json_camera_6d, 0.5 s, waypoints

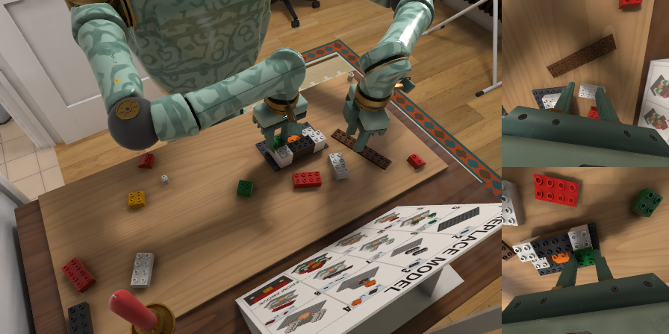R 62 -64 808, -1 57 82, -88 39 -28, 30. L 240 -65 777, 0 57 82, 16 81 -56, 39. Base. Camera 1470, 0 -57 -82
{"right": {"position": [0.062, -0.064, 0.808], "rotation": [0.479, 0.724, -0.496, -0.878, 0.388, -0.281], "gripper": 0.030}, "left": {"position": [0.240, -0.065, 0.777], "rotation": [0.987, -0.131, 0.092, 0.160, 0.814, -0.558], "gripper": 0.039}, "base": [0.000, 0.000, 0.000]}

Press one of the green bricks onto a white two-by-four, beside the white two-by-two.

{"right": {"position": [0.062, -0.061, 0.812], "rotation": [0.479, 0.725, -0.495, -0.878, 0.388, -0.281], "gripper": 0.000}, "left": {"position": [0.240, -0.065, 0.777], "rotation": [0.987, -0.133, 0.091, 0.161, 0.813, -0.559], "gripper": 0.039}, "base": [0.000, 0.000, 0.000]}
